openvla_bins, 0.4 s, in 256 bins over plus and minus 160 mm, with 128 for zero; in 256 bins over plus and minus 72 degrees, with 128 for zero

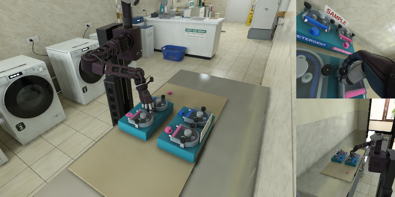R 6 60 969, 4 84 55, 42 48 -77, 27, tips 11 19 105, 20 59 105, 5 60 105, -8 33 54, -18 33 48. Base. Camera 691, -5 -84 -55

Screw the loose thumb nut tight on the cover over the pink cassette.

127 128 129 125 72 92 57 129 132 128 128 125 128 128 124 128 128 128 128 128 128 129 128 128 128
